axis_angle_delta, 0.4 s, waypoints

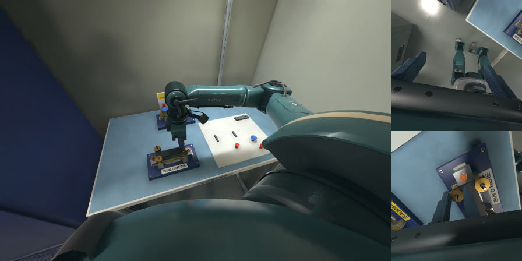R 402 -187 76, 0 0 -100, -86 51 0, 24. L 300 217 336, 0 0 -100, 0 -100 0, 110. Base. Head -34 46. Camera 96 -46 479, 58 -40 -71, -57 -82 0

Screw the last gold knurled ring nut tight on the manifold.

right position: 0.1 0.1 0.1; rotation: 0.00 -0.01 -1.00 55.1; gripper: 0.0
left position: 0.0 0.0 0.0
base: 0.0 0.0 0.0
head: 0.1 -0.1
